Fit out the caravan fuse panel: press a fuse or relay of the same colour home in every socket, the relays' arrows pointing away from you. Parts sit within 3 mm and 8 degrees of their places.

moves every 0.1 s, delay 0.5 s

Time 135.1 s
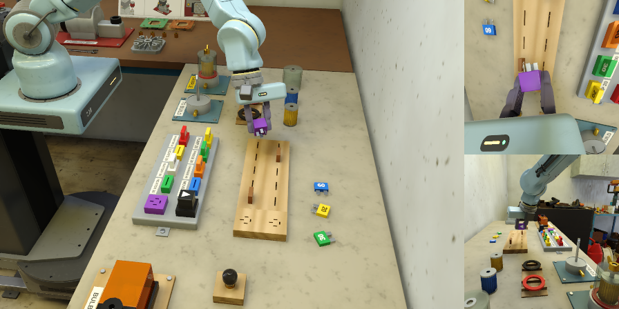C537 R510631438513593467402508484026e459543510

R474500481519503500500
R474500482519503500500
R475500482518503501500
R475501483518503501500
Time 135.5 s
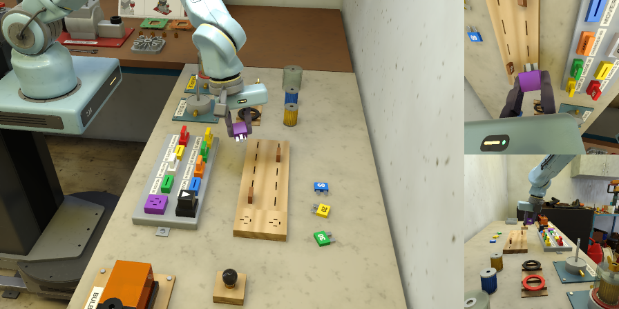C537 R499629431514599492401513491026e452536492

R475502482518503501500
R475502482518503501500
R475505482518502502500
R475506482518502502500
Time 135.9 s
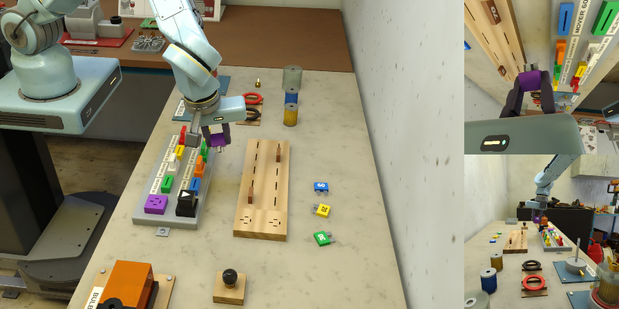C537 R488628422513597519401513499026e446538473

R474509482518503502500
R475510483518502502500
R476513483518502502500
R476515483517502502500
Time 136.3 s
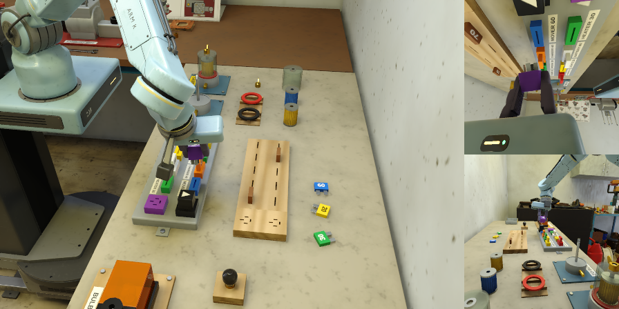C537 R477629414512589544401510506026e440544456

R480513487514501502500
R486510490511501502500
R492506494507501501500
hold
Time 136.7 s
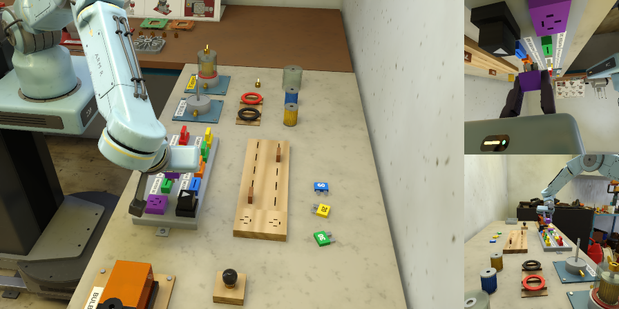C537 R467634406510575566401504511026e431557438

R500500501
hold
hold
hold
